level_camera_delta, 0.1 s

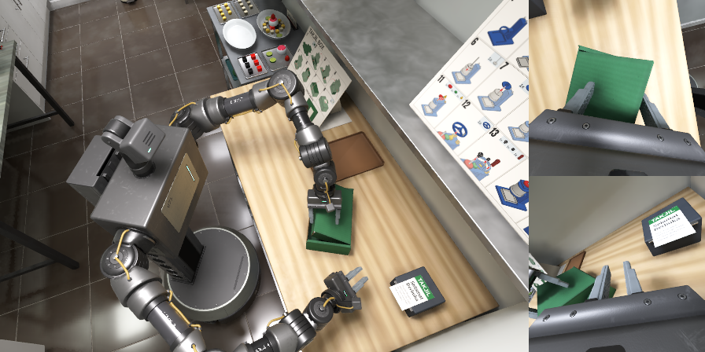R 212 1040 277, 72 35 60, 46 40 -79, 24. L 119 1052 476, 3 93 -36, -99 8 12, 77. Base. Camera 1183, -7 84 54, 100 9 0

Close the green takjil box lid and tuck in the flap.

R528507472536532526500 L496511502498500490499 B500500500
